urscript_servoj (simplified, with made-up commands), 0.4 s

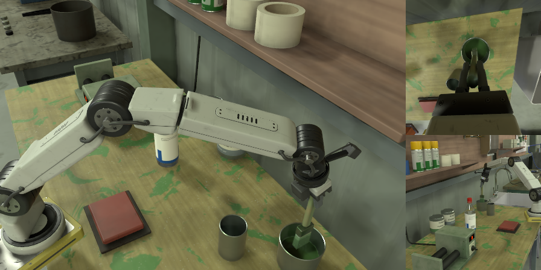R joints 54 44 61 13 59 -39, 514 -487 231, 32 -12 -94, -34 -94 0, 13. Camera -42 -631 799, 61 51 -61, 64 -77 1
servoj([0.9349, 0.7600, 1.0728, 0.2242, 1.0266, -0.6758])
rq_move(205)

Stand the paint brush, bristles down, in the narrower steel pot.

servoj([0.9182, 0.5385, 1.3004, 0.2204, 1.0173, -0.6594])
rq_move(255)
